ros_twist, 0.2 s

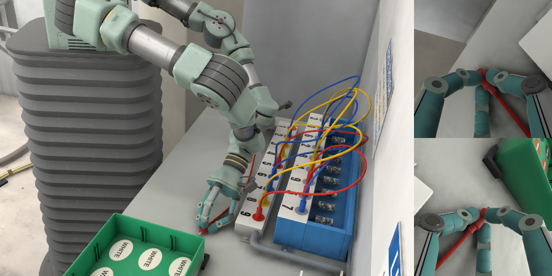R 345 -406 18, -42 -69 -59, -89 20 40, 11, tips 0 -14 146, 10 5 145, -13 9 146. L 534 120 17, 14 79 -59, 80 -44 -40, 10, tips 0 13 146, 9 -5 144, -13 -9 146. Base. Camera 317 -1181 730, 2 85 -52, 100 0 4

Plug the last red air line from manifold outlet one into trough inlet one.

right_twist: {linear: {x: 0.000, y: -0.001, z: 0.030}, angular: {x: 0.00, y: 0.00, z: 0.00}}
right_gripper: {position: 0.000}
right_thumb: {thumb_x: 0.000, thumb_y: 0.000, thumb_z: 0.000}
right_index: {index_x: 0.000, index_y: 0.000, index_z: 0.000}
right_middle: {middle_x: 0.000, middle_y: 0.000, middle_z: 0.000}
left_twist: {linear: {x: 0.001, y: 0.001, z: 0.029}, angular: {x: 0.00, y: 0.00, z: 0.00}}
left_gripper: {position: 0.000}
left_thumb: {thumb_x: 0.000, thumb_y: 0.000, thumb_z: 0.000}
left_index: {index_x: 0.000, index_y: 0.000, index_z: 0.000}
left_middle: {middle_x: 0.000, middle_y: 0.000, middle_z: 0.000}
cmd_vel: {linear: {x: 0.000, y: 0.000}, angular: {z: 0.00}}
